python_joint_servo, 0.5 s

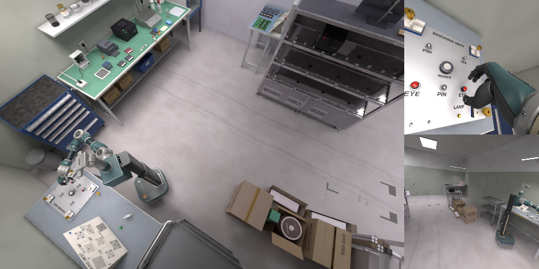R joints 73 65 -83 115 51 -61 52, 536 -212 953, -1 -1 -100, 99 11 -1, 44, tips 15 17 124, 24 76 126, 6 77 125, -10 40 66, -21 39 59. Torso joints 723. Base. Camera -444 620 2585, -21 -36 -91, -87 48 1
arm.servo_j([1.274, 1.140, -1.447, 2.015, 0.896, -1.059, 0.909])
arm.gripper.move(0.044)
arm.move_thumb(0.015, 0.017, 0.124)
arm.move_index(0.024, 0.076, 0.126)
arm.move_middle(0.006, 0.077, 0.125)
arm.move_ring(-0.010, 0.040, 0.066)
arm.move_little(-0.021, 0.039, 0.059)
torso.move(0.723)
base.move(0.000, 0.000, 0.000)

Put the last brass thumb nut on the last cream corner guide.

arm.servo_j([1.326, 1.084, -1.490, 1.940, 1.160, -0.888, 0.428])
arm.move_ring(-0.010, 0.041, 0.065)
torso.move(0.722)
